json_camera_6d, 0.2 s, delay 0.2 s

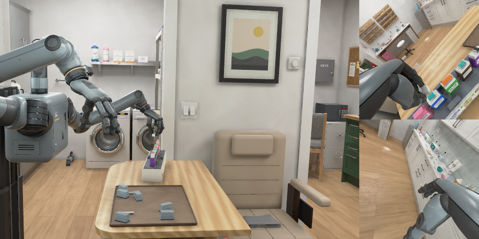R -227 22 1056, -3 99 14, 86 9 -51, 96, tips 17 -13 122, 29 106 123, 6 107 125, -18 107 121. L -137 75 2131, 1 99 10, -97 -2 23, 13, tips 16 -31 124, 25 -59 125, 6 -60 125, -13 -42 57. Base. Camera 1424, 3 -99 -13
{"right": {"position": [-0.227, 0.022, 1.056], "rotation": [0.514, -0.104, 0.851, 0.857, 0.093, -0.507], "gripper": 0.096, "thumb": [0.017, -0.013, 0.122], "index": [0.029, 0.106, 0.123], "middle": [0.006, 0.107, 0.125], "ring": [-0.018, 0.107, 0.121]}, "left": {"position": [-0.137, 0.075, 2.131], "rotation": [-0.228, 0.103, -0.968, -0.974, -0.017, 0.227], "gripper": 0.013, "thumb": [0.016, -0.031, 0.124], "index": [0.025, -0.059, 0.125], "middle": [0.006, -0.060, 0.125], "ring": [-0.013, -0.042, 0.057]}, "base": [0.000, 0.000, 0.000]}

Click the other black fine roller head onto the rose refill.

{"right": {"position": [-0.226, 0.022, 1.056], "rotation": [0.515, -0.104, 0.851, 0.857, 0.094, -0.507], "gripper": 0.096, "thumb": [0.017, -0.013, 0.122], "index": [0.029, 0.106, 0.124], "middle": [0.006, 0.107, 0.125], "ring": [-0.018, 0.107, 0.121]}, "left": {"position": [-0.130, 0.114, 2.199], "rotation": [-0.021, 0.122, -0.992, -1.000, 0.008, 0.022], "gripper": 0.000, "thumb": [0.021, -0.058, 0.114], "index": [0.024, -0.043, 0.119], "middle": [0.006, -0.048, 0.118], "ring": [-0.013, -0.042, 0.057]}, "base": [0.000, 0.000, 0.000]}
